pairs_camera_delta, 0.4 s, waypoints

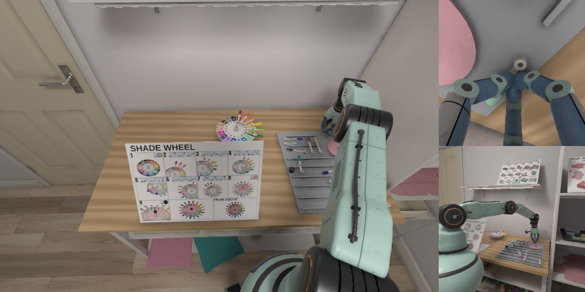R 522 -68 972, 10 59 80, -15 -79 60, 0, tips 0 -6 146, 5 6 145, -5 6 146. Base. Camera 741, 0 -63 -78

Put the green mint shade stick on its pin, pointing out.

position x=-4 y=-21 z=-26 rotation rx=+0.1 ry=+0.3 rz=+0.4 grip=+35 thumb thumb_x=+0 thumb_y=+26 thumb_z=-18 index index_x=-29 index_y=-20 index_z=-27 middle middle_x=+30 middle_y=-20 middle_z=-28 | base forward=+0 left=+0 turn_left=+0.0
